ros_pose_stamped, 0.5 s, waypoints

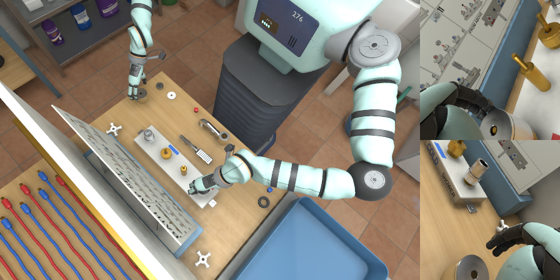R 425 -291 64, 0 0 -100, 91 41 0, 68, tips 13 -1 104, 20 79 105, 5 79 105. L 515 155 99, 2 4 -100, -89 45 0, 41, tips 13 -11 105, 21 -64 106, 5 -64 105. Base. Camera 653 234 881, -32 -22 -92, -71 70 9
right_pose: {position: {x: 0.4248, y: -0.2906, z: 0.0636}, orientation: {x: 0.541, y: 0.841, z: 0.000, w: 0.001}}
right_gripper: {position: 0.0677}
right_thumb: {thumb_x: 0.0128, thumb_y: -0.0009, thumb_z: 0.1041}
right_index: {index_x: 0.0197, index_y: 0.0795, index_z: 0.1051}
right_middle: {middle_x: 0.0054, middle_y: 0.0793, middle_z: 0.1053}
left_pose: {position: {x: 0.5153, y: 0.1546, z: 0.0994}, orientation: {x: -0.524, y: 0.852, z: 0.011, w: 0.016}}
left_gripper: {position: 0.0409}
left_thumb: {thumb_x: 0.0131, thumb_y: -0.0105, thumb_z: 0.1046}
left_index: {index_x: 0.0207, index_y: -0.0644, index_z: 0.1056}
left_middle: {middle_x: 0.0053, middle_y: -0.0636, middle_z: 0.1051}
base: {forward: 0.0000, left: 0.0000, turn_left: 0.000}

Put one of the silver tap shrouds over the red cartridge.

right_pose: {position: {x: 0.4248, y: -0.2906, z: 0.0635}, orientation: {x: 0.541, y: 0.841, z: 0.000, w: 0.001}}
right_gripper: {position: 0.0683}
right_thumb: {thumb_x: 0.0128, thumb_y: -0.0013, thumb_z: 0.1042}
right_index: {index_x: 0.0203, index_y: 0.0796, index_z: 0.1046}
right_middle: {middle_x: 0.0058, middle_y: 0.0797, middle_z: 0.1046}
left_pose: {position: {x: 0.5146, y: 0.1546, z: 0.0711}, orientation: {x: -0.524, y: 0.852, z: 0.011, w: 0.016}}
left_gripper: {position: 0.0263}
left_thumb: {thumb_x: 0.0148, thumb_y: -0.0337, thumb_z: 0.1004}
left_index: {index_x: 0.0192, index_y: -0.0522, index_z: 0.1035}
left_middle: {middle_x: 0.0051, middle_y: -0.0526, middle_z: 0.1028}
base: {forward: 0.0000, left: 0.0000, turn_left: -0.001}
